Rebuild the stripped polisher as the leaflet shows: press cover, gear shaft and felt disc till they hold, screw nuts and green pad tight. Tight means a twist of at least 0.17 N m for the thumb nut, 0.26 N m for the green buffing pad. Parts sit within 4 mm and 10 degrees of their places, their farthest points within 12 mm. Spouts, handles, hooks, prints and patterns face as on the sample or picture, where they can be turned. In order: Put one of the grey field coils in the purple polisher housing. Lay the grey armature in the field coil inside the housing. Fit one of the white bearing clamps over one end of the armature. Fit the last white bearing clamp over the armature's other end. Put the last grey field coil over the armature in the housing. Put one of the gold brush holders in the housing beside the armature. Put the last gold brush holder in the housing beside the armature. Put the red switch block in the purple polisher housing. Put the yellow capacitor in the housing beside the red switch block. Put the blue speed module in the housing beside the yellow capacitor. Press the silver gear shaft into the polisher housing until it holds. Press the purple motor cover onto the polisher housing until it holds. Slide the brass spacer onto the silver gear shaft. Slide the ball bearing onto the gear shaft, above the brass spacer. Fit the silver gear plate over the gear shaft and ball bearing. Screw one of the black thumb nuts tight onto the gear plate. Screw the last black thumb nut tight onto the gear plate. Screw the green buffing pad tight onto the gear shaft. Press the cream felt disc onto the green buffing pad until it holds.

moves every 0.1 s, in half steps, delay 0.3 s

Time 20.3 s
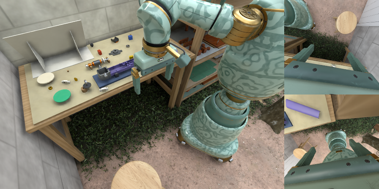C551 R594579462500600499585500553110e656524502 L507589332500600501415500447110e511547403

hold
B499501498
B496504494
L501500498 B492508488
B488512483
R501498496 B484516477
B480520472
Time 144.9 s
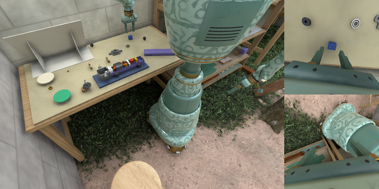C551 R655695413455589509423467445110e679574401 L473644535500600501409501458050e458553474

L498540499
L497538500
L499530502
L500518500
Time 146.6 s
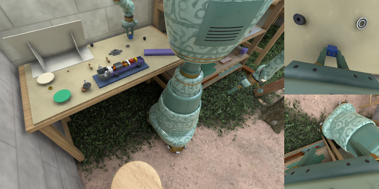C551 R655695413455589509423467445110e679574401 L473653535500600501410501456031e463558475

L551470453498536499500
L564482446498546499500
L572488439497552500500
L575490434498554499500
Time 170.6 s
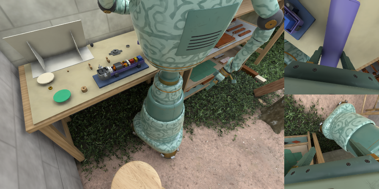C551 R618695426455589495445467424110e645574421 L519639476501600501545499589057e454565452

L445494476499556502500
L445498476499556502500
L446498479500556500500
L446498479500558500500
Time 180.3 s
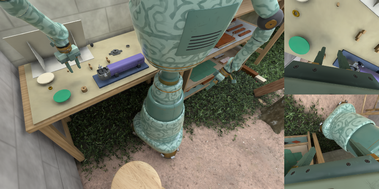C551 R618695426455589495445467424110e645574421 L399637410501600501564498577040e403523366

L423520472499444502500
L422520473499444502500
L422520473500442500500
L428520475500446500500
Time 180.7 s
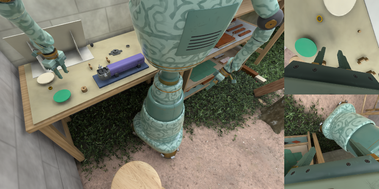C551 R618695426455589495445467424110e645574421 L382642403501600502526498597040e402526369

L437518480499454502500
L454514485499466502500
L470510490500478500500
L484506495500488500500
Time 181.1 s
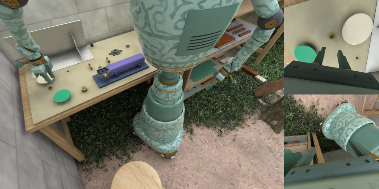C551 R618695426455589495445467424110e645574421 L365647398501600502484499599040e401532376

L494504498
hold
hold
L500506500
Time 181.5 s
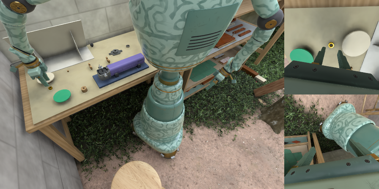C551 R618695426455589495445467424110e645574421 L359649396501600502469499595040e401537380

L500516497
L500530497
L497538498
L498536499
L498528499e514538505
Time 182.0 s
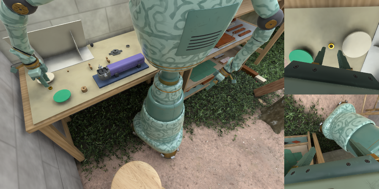C551 R618695426455589495445467424110e645574421 L359650396501600502469499595040e402539381

L498518499
L500510497
hold
hold
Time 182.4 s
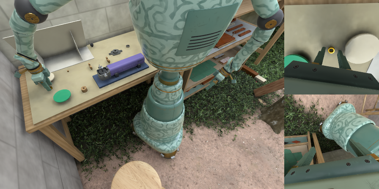C551 R618695426455589495445467424110e645574421 L359659396501600502469499595040e404549384

L500500500499500502475
L500500500
hold
hold
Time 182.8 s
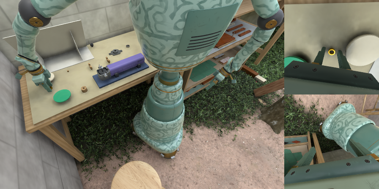C551 R618695426455589495445467424110e645574421 L359660395501600501469499595040e405550385

L500498500
L500490500500500500493
L501480498
L506466499501500498504
L510452503
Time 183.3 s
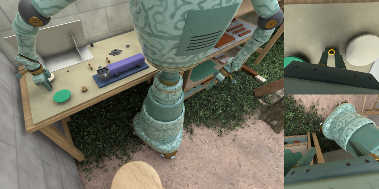C551 R618695426455589495445467424110e645574421 L359660395501600501469499595021e405550385

L526448505
L546452510
L566460515
L584468519
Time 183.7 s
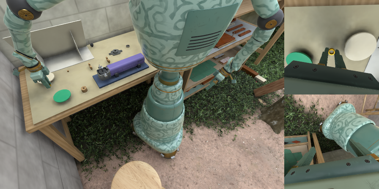C551 R618695426455589495445467424110e645574421 L360653395501600501469499595021e402541380

L593472523
L597474524
L597476524
L599476522
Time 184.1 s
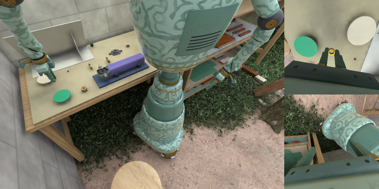C551 R618695426455589495445467424110e645574421 L373644398500600501470499595021e402528371

L597476524
L596476523500500500500
L597476521
L597476524
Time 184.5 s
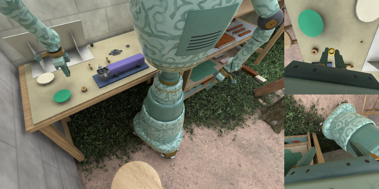C551 R618695426455589495445467424110e645574421 L392639403501600501470499595021e403522365

L597478524
L593482523
L583490520
L571498516
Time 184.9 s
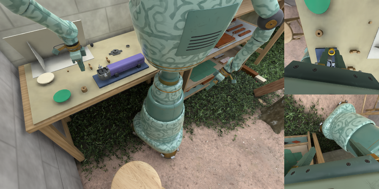C551 R618695426455589495445467424110e645574421 L416632409500600501470499595021e403521365

L549506512
L530510507
L513510503
L503506500
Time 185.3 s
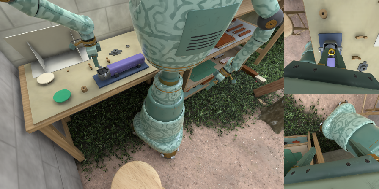C551 R618695426455589495445467424110e645574421 L435630413500600501470499595021e402526369

hold
hold
L497502500
L496504499
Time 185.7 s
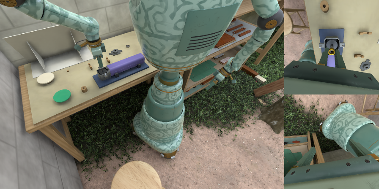C551 R618695426455589495445467424110e645574421 L439632414501600501470499595021e401530372

L498506499
L500506500
L500506500
L500508500
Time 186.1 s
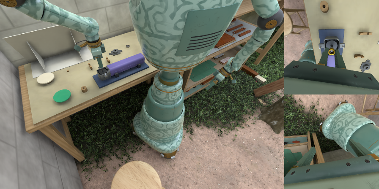C551 R618695426455589495445467424110e645574421 L438632414501600501470499595021e401530372

L500508500
L500506500
hold
hold
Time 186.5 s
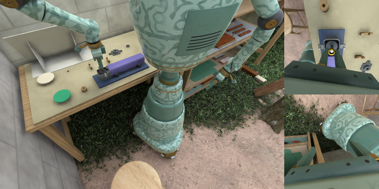C551 R618695426455589495445467424110e645574421 L438634414501600501470499595021e401531373

hold
L500506500
L500514500
L500522500
L498528499
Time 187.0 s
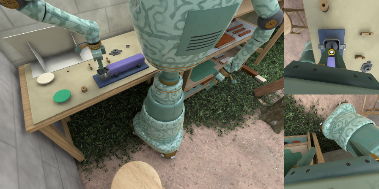C551 R618695426455589495445467424110e645574421 L438635414501600501470499595021e401531373

L500526500
L500522500
L500516500
L501508498
